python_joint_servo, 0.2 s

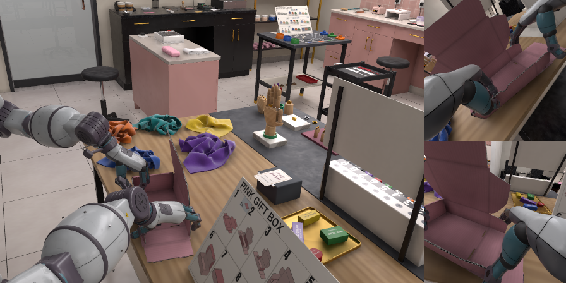R joints 19 52 -44 115 19 -45 72, 546 -173 39, 8 41 -91, 99 -11 4, 119, tips 21 -36 136, 30 146 141, 6 140 147. L joints 26 35 -49 119 16 -71 36, 512 43 54, 0 0 -100, -93 38 0, 0, tips 23 -52 152, 30 -70 152, 7 -66 153. Torso joints 565. Base. Camera 223 -1066 794, 42 80 -44, 89 -45 3
right.servo_j([0.340, 0.908, -0.773, 2.012, 0.339, -0.784, 1.262])
right.gripper.move(0.119)
right.move_thumb(0.021, -0.036, 0.136)
right.move_index(0.030, 0.146, 0.141)
right.move_middle(0.006, 0.140, 0.147)
left.servo_j([0.448, 0.605, -0.859, 2.075, 0.273, -1.235, 0.632])
left.gripper.move(0.000)
left.move_thumb(0.023, -0.052, 0.152)
left.move_index(0.030, -0.070, 0.152)
left.move_middle(0.007, -0.066, 0.153)
torso.move(0.565)
base.move(0.000, 0.000, 0.000)

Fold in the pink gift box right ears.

right.servo_j([0.339, 0.897, -0.768, 2.020, 0.308, -0.808, 1.268])
right.move_thumb(0.021, -0.035, 0.137)
right.move_index(0.030, 0.145, 0.143)
right.move_middle(0.006, 0.139, 0.148)
left.servo_j([0.446, 0.601, -0.864, 2.055, 0.270, -1.223, 0.629])
left.move_thumb(0.026, -0.085, 0.136)
left.move_index(0.029, -0.053, 0.145)
left.move_middle(0.007, -0.056, 0.149)
torso.move(0.564)
